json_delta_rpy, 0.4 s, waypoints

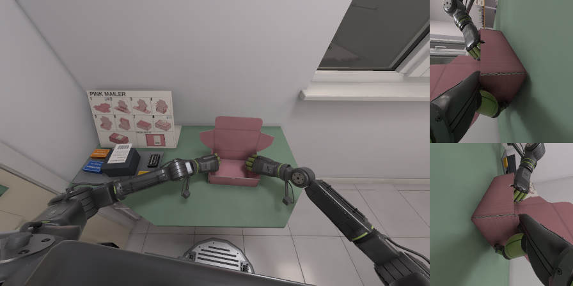R 494 -123 810, 64 14 -75, -2 99 17, 30, tips 15 33 125, 21 80 126, 4 77 126, -12 73 122, -27 66 109. L 484 82 805, 71 1 -70, -10 99 -10, 4, tips 15 -34 124, 19 -52 124, 5 -54 125, -13 -55 122, -28 -57 109. Base. Head 9 49. Camera 97 12 1404, 65 10 -75, 15 -99 0

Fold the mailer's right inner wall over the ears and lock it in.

{"right": {"position": {"x": 1.3, "y": -2.3, "z": -7.9}, "rotation": {"roll": 0.1, "pitch": 0.3, "yaw": -0.3}, "grip": 0.00, "thumb": {"thumb_x": 2.5, "thumb_y": 26.6, "thumb_z": -11.8}, "index": {"index_x": 0.0, "index_y": -15.8, "index_z": -3.0}, "middle": {"middle_x": 0.0, "middle_y": -8.8, "middle_z": -3.0}, "ring": {"ring_x": 0.0, "ring_y": -3.4, "ring_z": -1.2}, "little": {"little_x": -0.4, "little_y": 7.3, "little_z": 0.0}}, "left": {"position": {"x": 0.8, "y": 1.9, "z": -8.5}, "rotation": {"roll": 0.0, "pitch": -2.0, "yaw": -0.1}, "grip": 0.00, "thumb": {"thumb_x": 5.2, "thumb_y": -35.7, "thumb_z": -17.9}, "index": {"index_x": 0.7, "index_y": 18.0, "index_z": -9.0}, "middle": {"middle_x": 0.3, "middle_y": 9.7, "middle_z": -5.0}, "ring": {"ring_x": 0.7, "ring_y": 5.6, "ring_z": -3.0}, "little": {"little_x": -0.2, "little_y": 0.8, "little_z": 0.1}}, "base": {"forward": 0.1, "left": -0.2, "turn_left": 0.0}, "head": {"pan": -0.1, "tilt": 0.0}}
